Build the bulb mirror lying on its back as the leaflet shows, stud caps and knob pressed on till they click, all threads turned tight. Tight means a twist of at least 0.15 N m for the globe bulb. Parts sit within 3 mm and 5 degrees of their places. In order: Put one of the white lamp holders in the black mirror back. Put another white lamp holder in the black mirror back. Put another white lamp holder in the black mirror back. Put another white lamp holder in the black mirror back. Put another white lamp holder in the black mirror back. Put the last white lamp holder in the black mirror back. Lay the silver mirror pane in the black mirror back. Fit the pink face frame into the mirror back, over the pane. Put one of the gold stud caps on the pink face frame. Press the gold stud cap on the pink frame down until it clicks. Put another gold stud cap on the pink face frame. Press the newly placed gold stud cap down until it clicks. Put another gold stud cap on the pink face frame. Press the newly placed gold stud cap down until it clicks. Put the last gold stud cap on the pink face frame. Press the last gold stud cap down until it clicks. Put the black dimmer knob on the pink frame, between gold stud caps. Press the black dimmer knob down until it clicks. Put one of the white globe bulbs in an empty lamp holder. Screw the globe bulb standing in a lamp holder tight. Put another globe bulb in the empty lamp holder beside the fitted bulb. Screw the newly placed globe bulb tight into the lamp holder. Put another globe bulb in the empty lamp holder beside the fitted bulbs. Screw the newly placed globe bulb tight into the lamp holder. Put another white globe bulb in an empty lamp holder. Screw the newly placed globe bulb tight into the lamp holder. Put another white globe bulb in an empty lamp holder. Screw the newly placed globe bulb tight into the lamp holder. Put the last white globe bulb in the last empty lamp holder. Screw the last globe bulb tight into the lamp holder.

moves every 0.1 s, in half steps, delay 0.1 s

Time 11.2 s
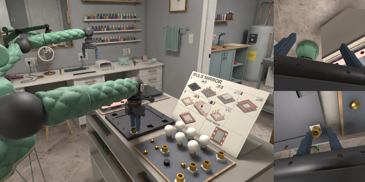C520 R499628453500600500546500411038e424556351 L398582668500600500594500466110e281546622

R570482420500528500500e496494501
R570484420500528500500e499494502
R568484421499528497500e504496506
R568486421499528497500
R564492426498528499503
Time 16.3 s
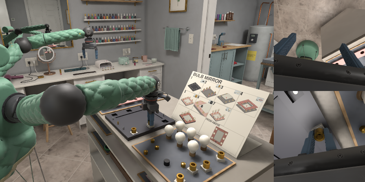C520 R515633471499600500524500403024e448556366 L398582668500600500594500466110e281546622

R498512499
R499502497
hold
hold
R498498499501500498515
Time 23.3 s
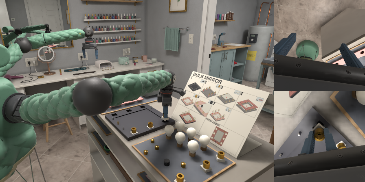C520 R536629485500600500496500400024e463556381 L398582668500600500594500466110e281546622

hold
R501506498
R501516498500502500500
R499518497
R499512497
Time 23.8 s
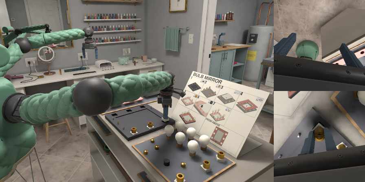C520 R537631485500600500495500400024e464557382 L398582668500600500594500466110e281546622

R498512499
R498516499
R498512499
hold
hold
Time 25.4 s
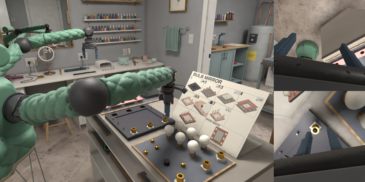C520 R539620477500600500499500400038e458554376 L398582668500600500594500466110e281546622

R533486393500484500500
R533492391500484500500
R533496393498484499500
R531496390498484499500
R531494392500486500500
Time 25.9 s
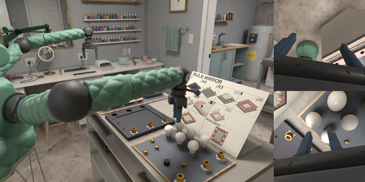C520 R547617449500600500514500401038e448555367 L398582668500600500594500466110e281546622

R532494388500486500500
R532496388498484499500
R531496392499484497500
R533496391501484498500
R531498392500484500500
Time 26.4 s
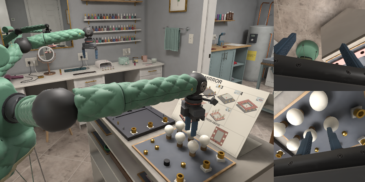C520 R556617420500600500527500404038e442559361 L398582668500600500594500466110e281546622

R529506396498486499500
R527516404498488499503
R521528429498490499500
R510534461
R503524484
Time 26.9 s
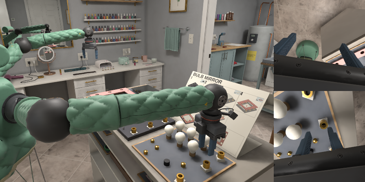C520 R563622397500600500538500408041e442564358 L398582668500600500594500466110e281546622

hold
R496496499501498498500
hold
R497496497500500500500
R498496499
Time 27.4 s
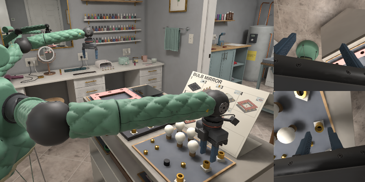C520 R563624395500600500539500408041e442564358 L398582668500600500594500466110e281546622

hold
hold
hold
hold
hold
R498520499
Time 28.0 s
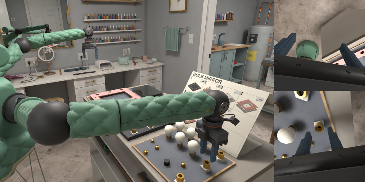C520 R563624396500600500539500408041e442564358 L398582668500600500594500466110e281546622

R498544499
R498550499
R497538497
R497518497
R496502499
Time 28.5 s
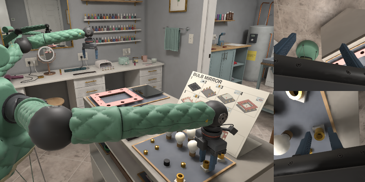C520 R563635395500600500539500408041e442568357 L398582668500600500594500466110e281546622

hold
R498496499500500500474
hold
hold
hold
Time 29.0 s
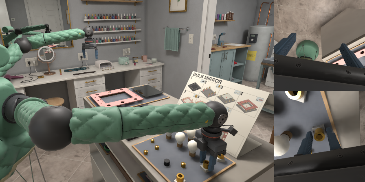C520 R563635396500600500539500408024e443568357 L398582668500600500594500466110e281546622

R496496499
hold
R496480499
R498452499
R492420504
R484400512
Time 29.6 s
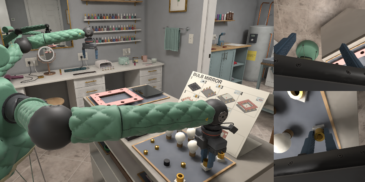C520 R563629396500600500539500408024e442565357 L398582668500600500594500466110e281546622

R465408529500498500500
R447430554500496500500
R432462573
R424488578502496501500
R421504582502496501500
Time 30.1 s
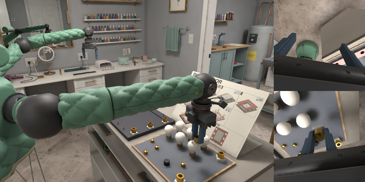C520 R552612409500600499540499409024e435558356 L398582668500600500594500466110e281546622

R418510583502496501500
R420510584502496501500
R418510583502496501500
R421510582500496500500
R420510584
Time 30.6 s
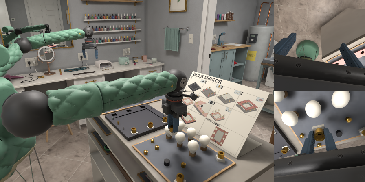C520 R532615431501600500544499410024e430555354 L398582668500600500594500466110e281546622

R420510584501496503500
R418510583501496503500
R421510582502496501500
R420510584502496501500
R421508582502496501500
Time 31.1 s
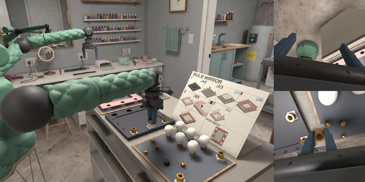C520 R512618453501600500547499412024e431553356 L398582668500600500594500466110e281546622

R422508580500496500500
R421508582502496501500
R423510582502496501500
R424510580502496501500e555506539
R421510582499496502500e564508544
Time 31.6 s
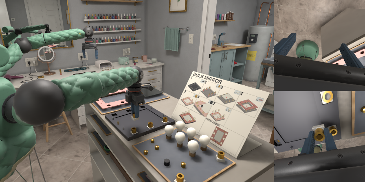C520 R492621475501600500550499413024e439551362 L398582668500600500594500466110e281546622

R420508584501496503500
R421508582502496501500
R421510582502496501500
R421510582500496500500
R434516569
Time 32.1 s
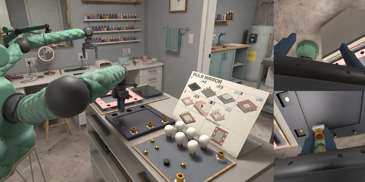C520 R472624497500600500553500415024e455552375 L398582668500600500594500466110e281546622

R456522545502498501500
R477520520
R490508505
hold
hold
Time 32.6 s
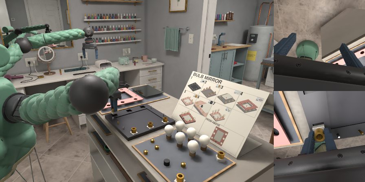C520 R464629506500600500554500416024e462554381 L398582668500600500594500466110e281546622

R498498499
hold
hold
hold
hold
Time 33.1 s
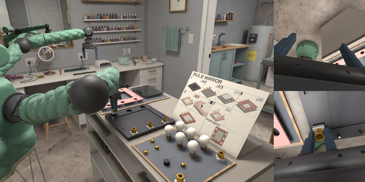C520 R464629506500600500554500416024e462554381 L398582668500600500594500466110e281546622

R499508497
R501516498
R500516500e518514514
R498512499
R498514499
R498520499
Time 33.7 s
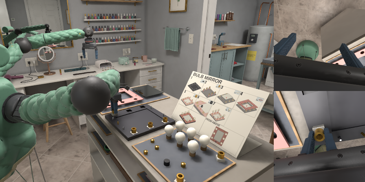C520 R465633506500600500554500416024e463555381 L398582668500600500594500466110e281546622

R498512499
hold
hold
R499498497500500500514
hold
hold
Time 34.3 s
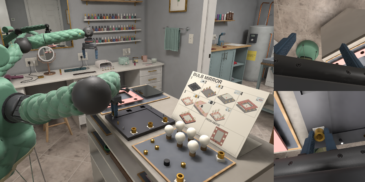C520 R465635506500600500554500416024e463555382 L398582668500600500594500466110e281546622

hold
hold
hold
R496482499
R498456499
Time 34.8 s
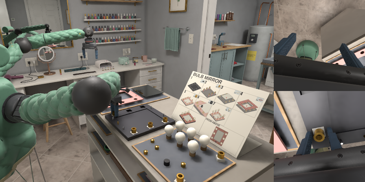C520 R465635506500600500554500416038e463555382 L398582668500600500594500466110e281546622

R509430490
R528418473
R553426454
R570454441e464498463
R584476430e466504464
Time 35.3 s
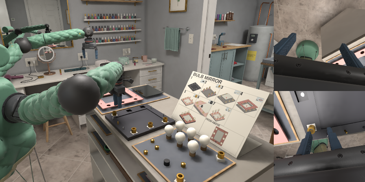C520 R475618498500600500554500416038e453552373 L398582668500600500594500466110e281546622

R587490427
R586496429
R589498428
R586498429
R587496427
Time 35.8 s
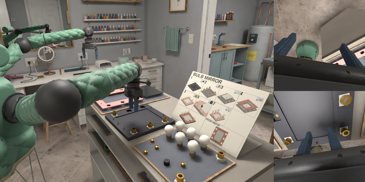C520 R498617479499600500554501416038e443553364 L398582668500600500594500466110e281546622

R587496427
R587496427e502514494
R586498429
R585498431
R585496431499502497500
